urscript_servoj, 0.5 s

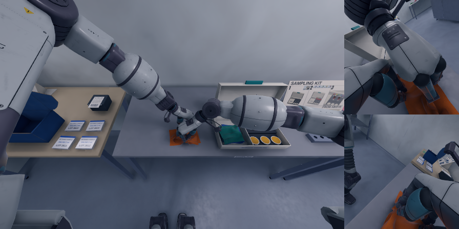R joints 79 53 -94 118 93 -47 -43, 468 -78 53, 0 0 -100, -15 99 0, 0, tips 21 49 153, 31 63 155, 6 62 154. L joints 120 13 -146 106 17 1 80, 556 -78 53, 0 0 -100, -15 99 0, 0, tips 21 -48 153, 30 -65 156, 6 -56 151. Torso joints 546. Base. Head 0 50. Camera 135 0 671, 64 0 -77, 0 -100 0
servoj([1.3871, 0.9257, -1.6382, 2.0542, 1.6147, -0.8288, -0.7560]) # right
rq_move(255) # right
set_thumb([0.021, 0.049, 0.153]) # right
set_index([0.031, 0.063, 0.155]) # right
set_middle([0.006, 0.062, 0.154]) # right
servoj([2.0961, 0.2219, -2.5435, 1.8541, 0.2932, 0.0124, 1.3990]) # left
rq_move(255) # left
set_thumb([0.021, -0.048, 0.153]) # left
set_index([0.030, -0.065, 0.156]) # left
set_middle([0.006, -0.056, 0.151]) # left
set_torso([0.546])
set_base([0.000, 0.000, 0.0000])
set_head([-0.0003, 0.8731])

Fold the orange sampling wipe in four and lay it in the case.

servoj([1.4084, 0.9366, -1.6247, 2.0776, 1.6172, -0.8532, -0.7232]) # right
set_thumb([0.025, 0.079, 0.141]) # right
set_index([0.029, 0.042, 0.146]) # right
set_middle([0.006, 0.056, 0.150]) # right
servoj([2.1358, 0.2138, -2.5485, 1.8685, 0.3067, 0.0317, 1.4071]) # left
set_thumb([0.025, -0.078, 0.140]) # left
set_index([0.029, -0.042, 0.145]) # left
set_middle([0.007, -0.053, 0.149]) # left
set_base([0.000, 0.000, -0.0001])
set_head([-0.0016, 0.8731])
